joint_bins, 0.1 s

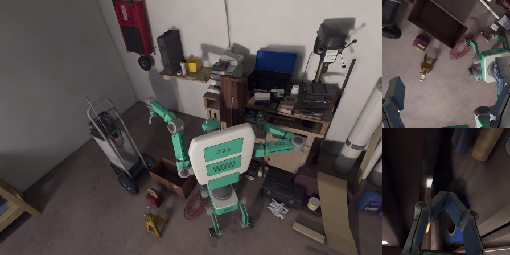R joints 86 108 101 141 22 60 -11, 430 -576 64, 89 -41 -20, -18 10 -98, 0. L joints 156 -9 -39 64 22 -101 -30, 480 403 269, 0 0 -100, 0 -100 0, 116. Torso joints 12. Base. Camera -937 236 1332, 75 -6 -66, -23 -96 -16

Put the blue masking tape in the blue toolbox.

129 133 133 128 142 136 122 0 128 128 128 128 128 128 128 255 128 128 128 128
